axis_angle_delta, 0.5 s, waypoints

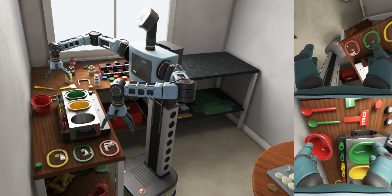R 448 -509 210, 0 0 -100, -94 35 0, 112, tips 19 -76 125, 19 76 125, -19 76 125, -19 -76 125. L 448 250 252, 0 0 -100, 70 -71 0, 112, tips 19 76 126, 19 -75 126, -19 -75 126, -19 75 126. Base. Camera 1024 1114 1013, -57 -66 -49, -77 63 6

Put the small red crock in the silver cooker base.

right position: 0.0 0.1 0.0; rotation: -0.07 -1.00 -0.05 0.1; thumb: 0.0 0.0 0.0; index: 0.0 0.1 0.0; middle: 0.0 0.1 0.0; ring: 0.0 -0.1 0.0
left position: 0.0 0.0 0.0; index: 0.0 0.0 0.0; middle: 0.0 0.0 -0.1; ring: 0.0 0.0 0.0
base: 0.3 0.0 10.9
